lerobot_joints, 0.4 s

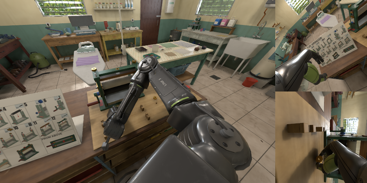R joints 95 26 -126 131 35 -104 83, 402 -187 30, 17 -66 -73, 97 25 0, 10, tips 15 28 124, 15 63 125, 7 44 65, -9 41 57, -21 42 52. L joints 132 82 -85 119 103 -94 26, 352 331 340, 0 0 -100, -97 26 0, 40, tips 14 -20 124, 24 -74 126, 7 -75 125, -10 -40 66, -22 -40 59. Torso joints 432. Base. Head -41 42. Camera 85 -53 528, 56 -49 -67, -65 -76 0
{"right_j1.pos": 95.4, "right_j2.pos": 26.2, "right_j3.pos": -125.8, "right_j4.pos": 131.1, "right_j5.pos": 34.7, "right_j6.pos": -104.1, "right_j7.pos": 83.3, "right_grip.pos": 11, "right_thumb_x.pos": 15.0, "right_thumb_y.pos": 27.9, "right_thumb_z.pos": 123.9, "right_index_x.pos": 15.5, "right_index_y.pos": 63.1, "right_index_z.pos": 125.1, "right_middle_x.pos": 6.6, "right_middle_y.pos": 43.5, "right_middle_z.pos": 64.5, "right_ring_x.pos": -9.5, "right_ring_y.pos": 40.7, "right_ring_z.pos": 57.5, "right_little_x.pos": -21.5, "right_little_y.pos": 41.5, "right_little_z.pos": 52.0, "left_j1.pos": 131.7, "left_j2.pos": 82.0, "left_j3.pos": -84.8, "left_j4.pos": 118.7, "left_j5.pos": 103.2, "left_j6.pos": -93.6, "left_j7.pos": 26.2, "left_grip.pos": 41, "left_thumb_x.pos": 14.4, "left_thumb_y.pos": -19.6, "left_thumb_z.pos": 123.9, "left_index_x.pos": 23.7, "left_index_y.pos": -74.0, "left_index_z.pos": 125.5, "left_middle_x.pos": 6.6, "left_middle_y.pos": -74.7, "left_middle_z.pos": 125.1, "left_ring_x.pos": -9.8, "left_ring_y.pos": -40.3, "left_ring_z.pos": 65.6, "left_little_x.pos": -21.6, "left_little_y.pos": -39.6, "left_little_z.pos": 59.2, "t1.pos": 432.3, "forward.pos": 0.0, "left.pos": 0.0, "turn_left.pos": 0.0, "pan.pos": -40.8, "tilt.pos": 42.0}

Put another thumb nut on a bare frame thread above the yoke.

{"right_j1.pos": 95.7, "right_j2.pos": 26.3, "right_j3.pos": -125.6, "right_j4.pos": 131.2, "right_j5.pos": 35.0, "right_j6.pos": -104.2, "right_j7.pos": 83.1, "right_grip.pos": 0, "right_thumb_x.pos": 16.0, "right_thumb_y.pos": 43.0, "right_thumb_z.pos": 120.0, "right_index_x.pos": 17.2, "right_index_y.pos": 48.3, "right_index_z.pos": 120.2, "right_middle_x.pos": 6.6, "right_middle_y.pos": 44.5, "right_middle_z.pos": 63.3, "right_ring_x.pos": -10.5, "right_ring_y.pos": 41.6, "right_ring_z.pos": 56.6, "right_little_x.pos": -21.3, "right_little_y.pos": 41.7, "right_little_z.pos": 51.3, "left_j1.pos": 131.7, "left_j2.pos": 82.0, "left_j3.pos": -84.8, "left_j4.pos": 118.7, "left_j5.pos": 103.2, "left_j6.pos": -93.6, "left_j7.pos": 26.2, "left_grip.pos": 42, "left_thumb_x.pos": 14.5, "left_thumb_y.pos": -19.4, "left_thumb_z.pos": 123.9, "left_index_x.pos": 23.7, "left_index_y.pos": -73.7, "left_index_z.pos": 125.5, "left_middle_x.pos": 6.6, "left_middle_y.pos": -74.7, "left_middle_z.pos": 125.1, "left_ring_x.pos": -9.8, "left_ring_y.pos": -40.2, "left_ring_z.pos": 65.4, "left_little_x.pos": -21.3, "left_little_y.pos": -39.5, "left_little_z.pos": 58.6, "t1.pos": 432.3, "forward.pos": 0.0, "left.pos": 0.0, "turn_left.pos": 0.0, "pan.pos": -40.8, "tilt.pos": 42.0}
